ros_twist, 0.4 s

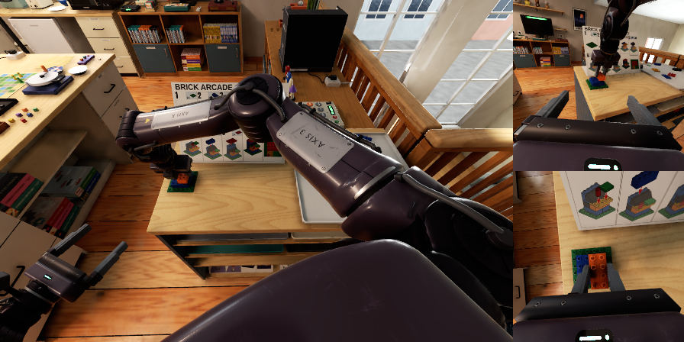R 628 -33 58, 32 -19 -93, -51 -86 0, 30. L 461 200 130, 60 -78 -19, -79 -61 0, 110. Base. Head -31 51. Camera 121 -36 611, 54 -32 -78, -51 -86 0

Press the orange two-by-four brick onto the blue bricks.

right_twist: {linear: {x: 0.004, y: -0.004, z: -0.016}, angular: {x: 0.01, y: -0.03, z: 0.00}}
right_gripper: {position: 0.000}
left_twist: {linear: {x: 0.000, y: 0.000, z: 0.000}, angular: {x: 0.00, y: 0.00, z: 0.00}}
left_gripper: {position: 0.110}
cmd_vel: {linear: {x: 0.000, y: 0.000}, angular: {z: 0.000}}
head: {pan: 0.00, tilt: 0.00}
